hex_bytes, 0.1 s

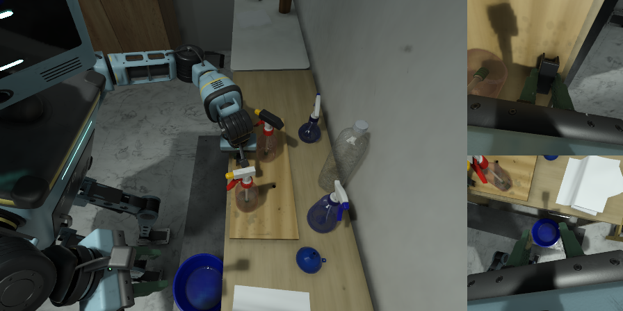R -158 453 85, 46 87 19, 39 0 -92, 44. L -12 691 497, 1 98 21, -100 0 4, 22. Base. Camera 720, -4 81 58, 100 5 0

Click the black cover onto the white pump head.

8008008008008008009987EA800796800800800FFF800800800
